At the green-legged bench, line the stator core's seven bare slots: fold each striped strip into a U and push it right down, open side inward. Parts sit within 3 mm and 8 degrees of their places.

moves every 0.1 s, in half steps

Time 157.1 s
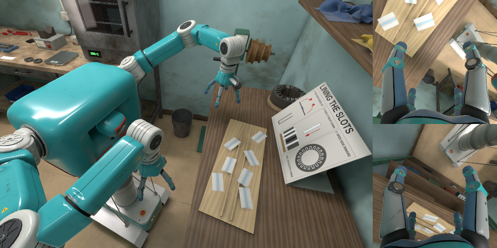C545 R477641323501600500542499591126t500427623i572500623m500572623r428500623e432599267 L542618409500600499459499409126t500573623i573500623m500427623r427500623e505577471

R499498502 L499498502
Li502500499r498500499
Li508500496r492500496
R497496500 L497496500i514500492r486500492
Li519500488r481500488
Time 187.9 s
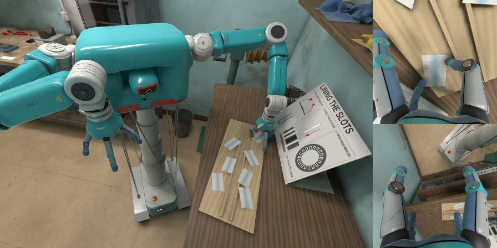C545 R451607329500600500595500531126t500427623i572500623m500572623r428500623e382575324 L599672400500600500400500506057t500534623i596500608m500463624r405500609e596572456

L496500505500466500500
L495500506502466501500m500503499
L495500506502466501500m500505499
L495500506500466500500t500496499i500500501m500508498r499500499
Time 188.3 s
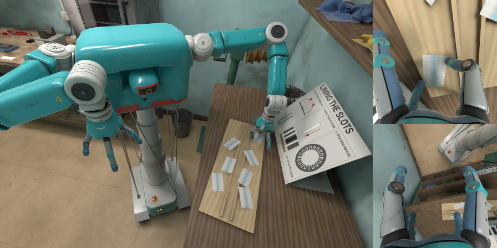C545 R451607329500600500595500531126t500427623i572500623m500572623r428500623e382575324 L599672400500600500402500481061t500534623i596500608m500460624r405500609e596572456

L495498506500468500500t500490497i497500502m500517496r501500501
L495492506500484500500t500484495i495500504m500526492r504500503
L496482505500502500500t500488496i493500506m500522493r507500506
L499472502t500510503i502500498m500494502r497500497
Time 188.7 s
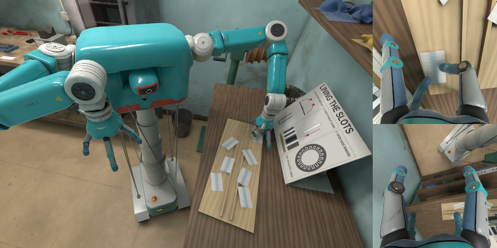C545 R451606329500600500595500531126t500427623i572500623m500572623r428500623e382575324 L598671401500600500404500473027t500520619i590500614m500480618r409500613e595571457

L500470500t500514504i507500494r495500496
L500480500
hold
hold
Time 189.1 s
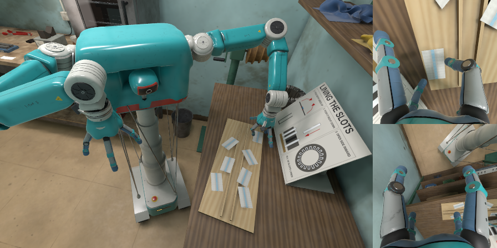C545 R451606329500600500595500531126t500427623i572500623m500572623r428500623e382575324 L598667401500600500404500474055t500534623i595500610m500466623r404500608e595569459

hold
L495496488500524500500t500496500i501500499m500505500
L489494475500546500500t500488500m500512500
L487494469500556500500t500488500m500512500
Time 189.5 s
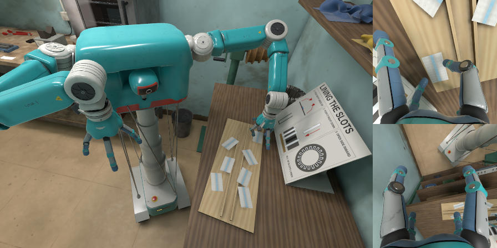C545 R451606329500600500595500531126t500427623i572500623m500572623r428500623e382575324 L597667397500600500400500495041t500527623i595500610m500472624r404500608e595570457

L488494467500560500500t500488500m500513500
L487494469500558500500t500497499m500505498
L487494471500552500500t500488495i499500500m500518492r502500502
L493494484500532500500t500497500i501500499m500504500r501500500
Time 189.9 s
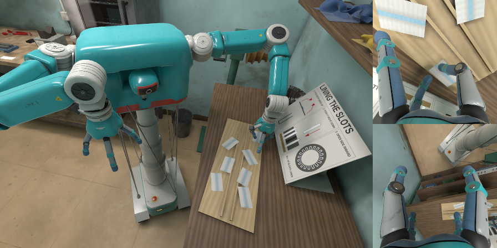C545 R451606329500600500595500531126t500427623i572500623m500572623r428500623e382575324 L594666391500600500406500535015t500515621i593500611m500487620r404500609e596573452

Lt500491496i501500499m500513494r501500501
Lt500502502i503500497m500496503r499500499
Lt500496498i502500498m500506497r499500499
Lt500489494i500500499m500515491r501500501
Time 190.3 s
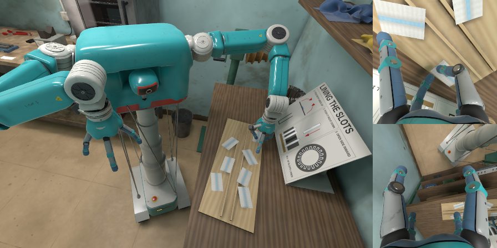C545 R451606329500600500595500531126t500427623i572500623m500572623r428500623e382575324 L594666391500600500407500536008t500512620i592500612m500491619r406500611e596573452

Lt500500501i503500497m500501500r498500498
Lt500496499i502500498m500506498r500500499
Lt500508505i507500494m500488507r497500497
hold
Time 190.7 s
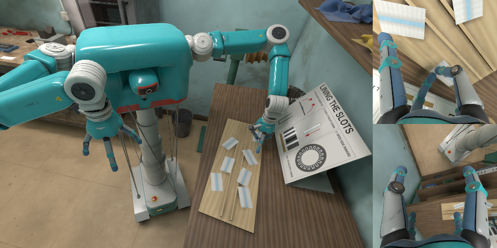C545 R451606329500600500595500531126t500427623i572500623m500572623r428500623e382575324 L594666391500600500407500536006t500511621i593500611m500492620r408500612e596573452

Li505500495r497500497
Li501500499r497500497
L500498503
Lr494500495
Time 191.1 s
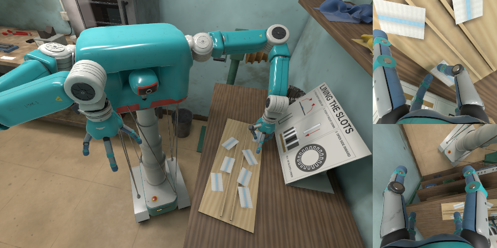C545 R451606329500600500595500531126t500427623i572500623m500572623r428500623e382575324 L594666391500600500407500536017t500516623i596500608m500485623r408500612e596573452

hold
Lr497500497
Lr498500498
L500508500502500504500
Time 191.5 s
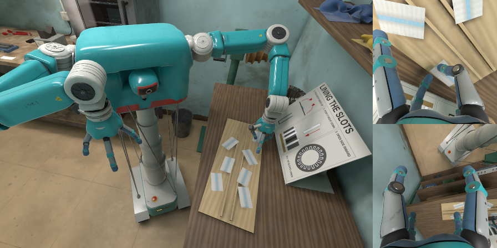C545 R451606329500600500595500531126t500427623i572500623m500572623r428500623e382575324 L594666391500600500407500536017t500516623i596500609m500485623r406500610e596573452

L500528497504502511500r498500498
L500536497504504514500r497500497
L498528499
L500514503
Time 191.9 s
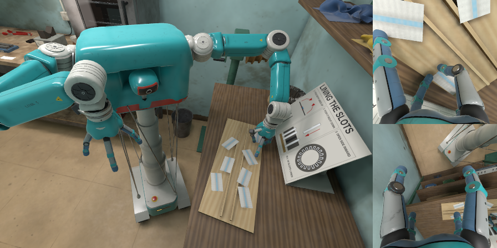C545 R451606329500600500595500531126t500427623i572500623m500572623r428500623e382575324 L594672390493600502408492538016t500516623i596500609m500486622r406500610e597578449

L500506510r498500498
L501504514502498501500
L504504517502496501500m500498502
L507504519503494500500m500497502
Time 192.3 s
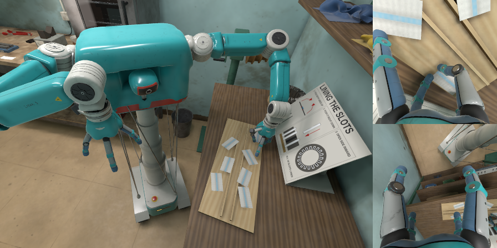C545 R451607329501600500595500531126t500427623i572500623m500572623r428500623e382575324 L595672391493600502407493536014t500516623i596500609m500488622r406500611e597577450

L508504522503492500500
L508504525502492501500m500494503
L508502530500494500500m500493503
L511502537
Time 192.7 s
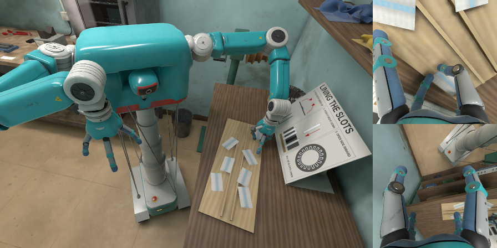C545 R451607329501600500595500531126t500427623i572500623m500572623r428500623e382575324 L597672396493600501406493532014t500516623i596500609m500488622r406500611e596576452

L513504544m500492504
L513504547m500492504
L511504546m500491504
L509504539502502501500m500491504
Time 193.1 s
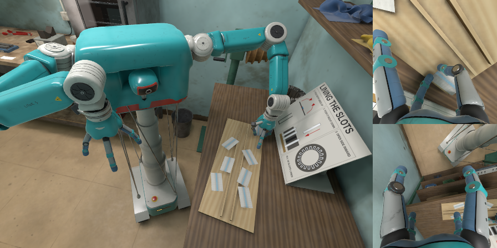C545 R451607329501600500595500531126t500427623i572500623m500572623r428500623e382575324 L599672403493600501406493533015t500516623i596500609m500487622r406500611e596573457

L507504529m500490504r497500497
L505504522
hold
L503500513m500490505
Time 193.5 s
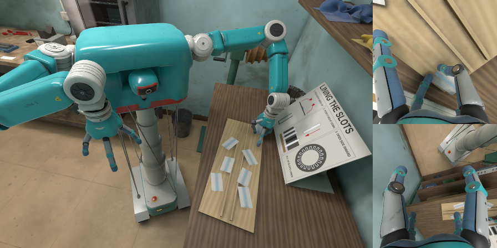C545 R451607329501600500595500531126t500427623i572500623m500572623r428500623e382575324 L600672406493600501406493533017t500516623i596500609m500486622r406500611e595571459

L501492508
L501482506
L502472501
L502472510501500498500m500502499
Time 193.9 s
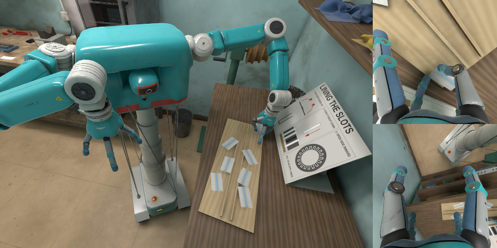C545 R451606329500600500595500531126t500427623i572500623m500572623r428500623e382575324 L600669406493600502406492533025t500516623i596500609m500477627r406500611e595569461

L505482528502500494500m500506497
L511490543505500491500m500507497
L514492548505500491500
L514492546503500490500
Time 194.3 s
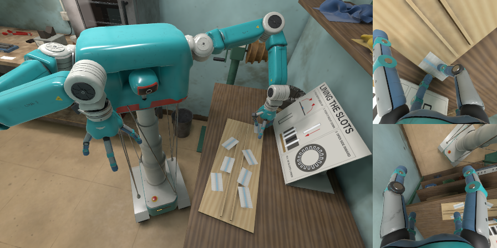C545 R451606329500600500595500531126t500427623i572500623m500572623r428500623e382575324 L602666414498600505406497533019t500516623i596500609m500483624r406500611e593565465

L511494540503500490500m500501499
L507496526
L503496513
hold
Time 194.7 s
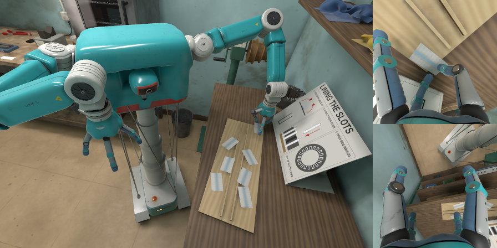C545 R451606329500600500595500531126t500427623i572500623m500572623r428500623e382575324 L604666420503600506406500533018t500516623i596500609m500484623r406500611e591562468

hold
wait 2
Lt500513499i492500506m500493499r495500495
Li486500510
Lt500514500i485500510m500492500r495500495
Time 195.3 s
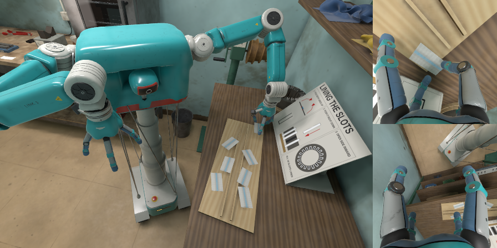C545 R451606329500600500595500531126t500427623i572500623m500572623r428500623e382575324 L604666420502600506406500533034t500527623i587500616m500479622r405500610e591562468

Li485500509m500490501r495500495
Lt500505500i484500508m500489501r495500495
Lt500502500i484500507r495500495
Li488500504
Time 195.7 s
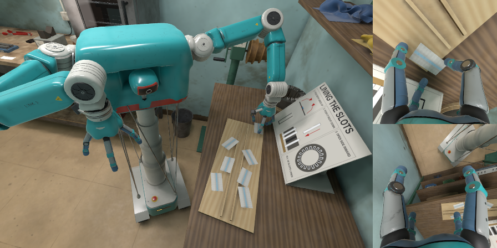C545 R451606329500600500595500531126t500427623i572500623m500572623r428500623e382575324 L604666420502600506406500533051t500533623i569500625m500469623r402500606e591562468

Li492500502
Li494500501
Li494500501m500499500r499500499
Li494500500
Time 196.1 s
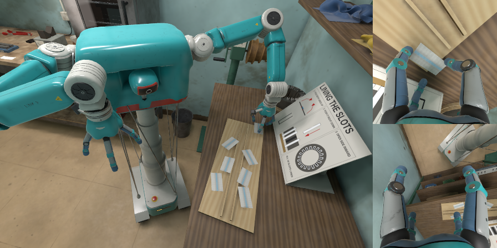C545 R451606329500600500595500531126t500427623i572500623m500572623r428500623e382575324 L604666420502600506406500533052t500533623i562500626m500467623r400500605e591562468

Li495500500
Li503500498
Li494500500
Li493500500
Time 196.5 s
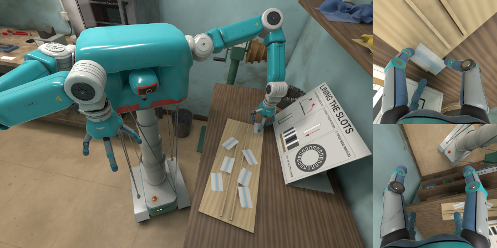C545 R451606329500600500595500531126t500427623i572500623m500572623r428500623e382575324 L604666420502600506406500533053t500533623i556500626m500467623r400500605e591562468

Li492500500
Li494500499
Li494500499
Li494500499
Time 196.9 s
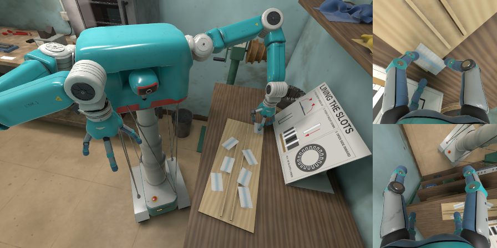C545 R451606329500600500595500531126t500427623i572500623m500572623r428500623e382575324 L604666420502600506406500533053t500533623i548500625m500467623r400500605e591562468

Li495500499
Li495500498
hold
Li498500499
